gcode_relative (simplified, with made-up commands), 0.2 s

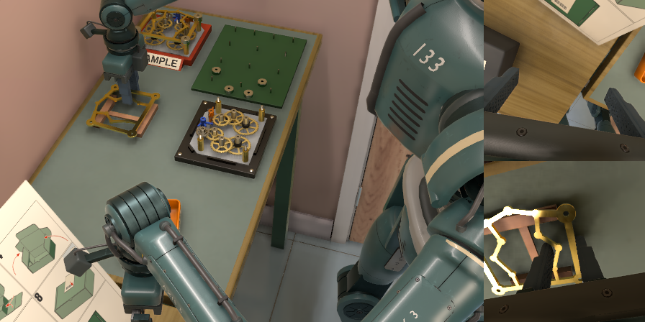R 584 -368 28, -2 1 -100, -24 -97 0, 29. L 456 204 137, 0 0 -100, 0 -100 0, 110. Base. Camera 331 665 940, 1 -68 -73, -100 -3 1

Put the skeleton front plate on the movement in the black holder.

T1 G91 G1 X-4.3 Y0.9 Z17.6 A0.0 B0.0 C0.0 S0.2
